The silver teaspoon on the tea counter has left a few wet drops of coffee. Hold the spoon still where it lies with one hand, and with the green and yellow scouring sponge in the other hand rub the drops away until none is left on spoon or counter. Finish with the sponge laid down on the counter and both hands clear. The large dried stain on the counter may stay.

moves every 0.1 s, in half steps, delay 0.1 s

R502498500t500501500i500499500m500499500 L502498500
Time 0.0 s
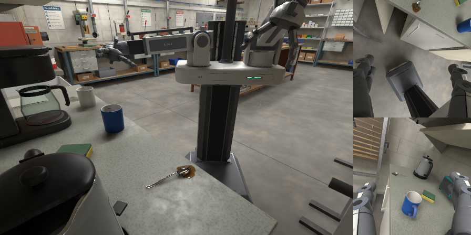C525 R435528458540507409417461461127t500425646i512574647m488574647e435522515 L572517404459590487419470550126t500575645i512426647m488426647e600473434

R498502488504502500500t500503501i500498501m500498501
R495508470510506498500t500512504i500491503m500491503
R490516444518510497500t500504500i500499500m500499500
R486524422524514497500t500509503i500493502m500493502
R483530407530516495500t500497497i500501498m500501498
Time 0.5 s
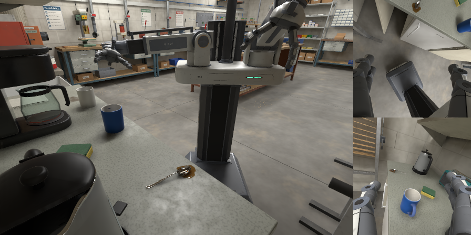C525 R433531449536515408414466461119t500433648i512569648m488569648e436521511 L572517404459590487419470550126t500575645i512426647m488426647e600473434

R483532403532518495500t500499498i500499498m500499498
R481532401532518495500i500500498m500500498
R481532401532518497500t500506501i500496501m500496501
R481532403530518497500t500519503i500486503m500486503
R483536405530518495500t500499500i500500499m500500499
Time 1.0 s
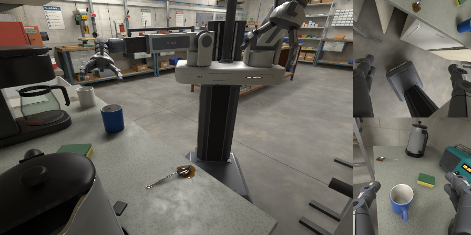C525 R427541424523539411408480467113t500435647i512565648m488565648e437517490 L572517404459590487419470550126t500575645i512426647m488426647e600473434

R483540405532518495500t500493498i500504498m500504498
R483542405532518495500i500507498m500507498 L500498502
R483544409532518497500
R483548411530518497500
R483552413530518497500
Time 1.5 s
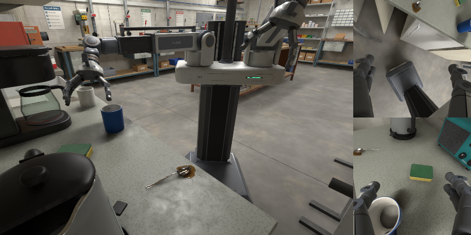C525 R422553400513562422403492478117t500432646i512566647m488566647e436515464 L571517404459590487419470550126t500575645i512426647m488426647e600473434

R485554413530518495500
R486552422528516495500
R486550432524514497500
R490540450514508498500
R495526466506504500500
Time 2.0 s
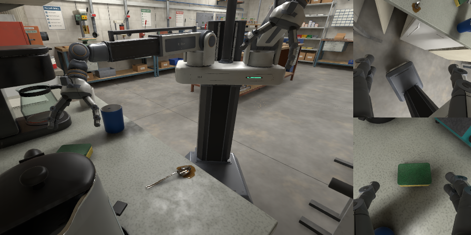C525 R418567380506578438400500490117t500432645i512566647m488566647e433518436 L571517404459590487419470550126t500575645i512426647m488426647e600473434

R499512484
hold
hold
hold
hold
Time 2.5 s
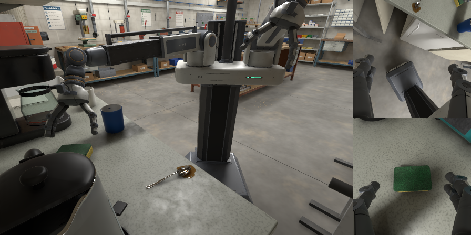C525 R417570376505579439400500491117t500432645i512566647m488566647e433521431 L571517404459590487419470550126t500575645i512426647m488426647e600473434

L502498502
R502492504
hold
hold
hold
